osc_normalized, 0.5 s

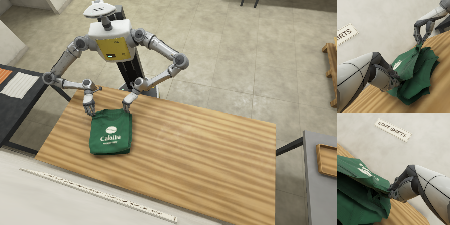R 600 -185 110, 65 3 -76, 76 4 65, 0, tips 17 41 135, 26 54 136, 8 56 137, -11 51 132. L 588 67 101, 38 -31 -87, -66 56 -50, 0, tips 17 -40 135, 26 -55 136, 6 -55 136, -11 -52 132. Base. Camera 1222 417 1220, -46 -2 -89, 7 100 -6

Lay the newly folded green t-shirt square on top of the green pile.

[-0.044, -0.010, -0.063, 0.001, -0.025, 0.000, 1.00, 0.000, 0.000, 0.000, 0.000, 0.000, 0.000, 0.000, 0.000, 0.000, 0.000, 0.000, 0.000, -0.064, 0.016, -0.072, -0.035, -0.025, 0.018, 1.00, 0.000, 0.000, 0.000, 0.000, 0.000, 0.000, 0.000, 0.000, 0.000, 0.000, 0.000, 0.000, 0.000, 0.000, 0.000]
